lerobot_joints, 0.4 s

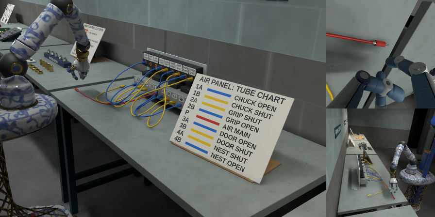R joints 0 39 35 108 7 22 -61, 476 321 78, 7 47 -88, 16 86 48, 29, tips 0 29 102, 17 9 146, -16 10 147. Torso joints 563. Base. Camera -236 -1452 609, 56 75 -36, 81 -59 2
{"j1.pos": 0.2, "j2.pos": 39.3, "j3.pos": 34.9, "j4.pos": 107.9, "j5.pos": 6.6, "j6.pos": 21.8, "j7.pos": -60.5, "grip.pos": 20, "thumb_x.pos": 0.0, "thumb_y.pos": 28.5, "thumb_z.pos": 102.5, "index_x.pos": 17.1, "index_y.pos": 9.0, "index_z.pos": 146.1, "middle_x.pos": -16.3, "middle_y.pos": 9.8, "middle_z.pos": 146.9, "t1.pos": 562.9, "forward.pos": 0.0, "left.pos": 0.0, "turn_left.pos": 0.0}

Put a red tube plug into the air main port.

{"j1.pos": 0.8, "j2.pos": 46.3, "j3.pos": 38.3, "j4.pos": 107.9, "j5.pos": 4.4, "j6.pos": 16.6, "j7.pos": -66.5, "grip.pos": 20, "thumb_x.pos": 0.0, "thumb_y.pos": 28.3, "thumb_z.pos": 101.9, "index_x.pos": 17.0, "index_y.pos": 9.0, "index_z.pos": 146.1, "middle_x.pos": -16.3, "middle_y.pos": 9.6, "middle_z.pos": 146.4, "t1.pos": 563.0, "forward.pos": 0.0, "left.pos": 0.0, "turn_left.pos": 0.0}
